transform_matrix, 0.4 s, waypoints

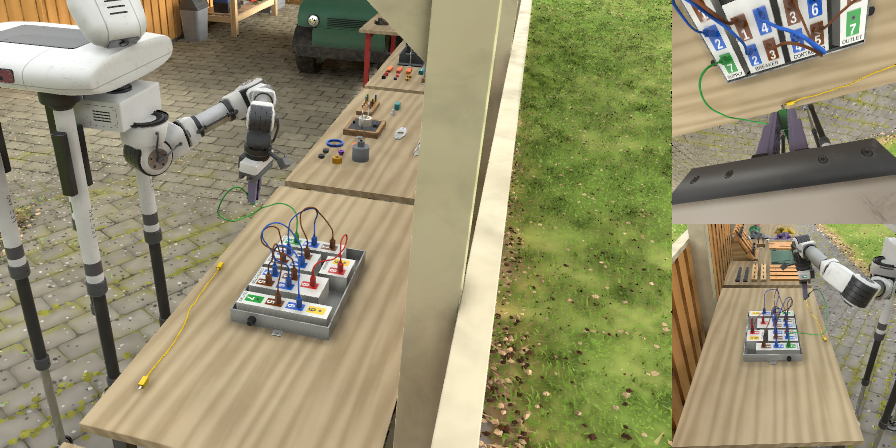R 568 -39 250, -13 2 -99, -4 -100 -1, 12. Base. Camera 1195 -1470 1026, -24 84 -48, 96 28 2
matrix: 0.990 -0.040 -0.132 0.568 -0.038 -0.999 0.015 -0.039 -0.132 -0.010 -0.991 0.250; gripper: 0.012
base: 0.000 0.000 0.000

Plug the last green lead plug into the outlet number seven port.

matrix: 0.848 -0.424 -0.317 0.537 -0.397 -0.906 0.150 -0.120 -0.351 -0.001 -0.936 0.242; gripper: 0.000
